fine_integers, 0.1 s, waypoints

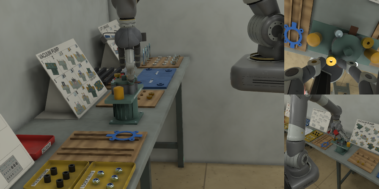R 523 188 188, 0 0 -100, 44 -90 0, 25, tips 0 -25 176, 30 121 160, 0 23 178, -30 123 158. Base. Camera -160 1557 541, 41 -87 -27, -91 -41 -6
52341,18805,18799,-30575,-7141,15,2525,0,-2546,17575,3034,12096,16028,0,2309,17772,-3034,12315,15808,0,0,0

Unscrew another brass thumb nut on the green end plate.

52388,18820,18611,-31268,2894,2,2519,0,-2507,17568,3034,12527,15634,0,2345,17783,-3034,12443,15688,8,2,-1
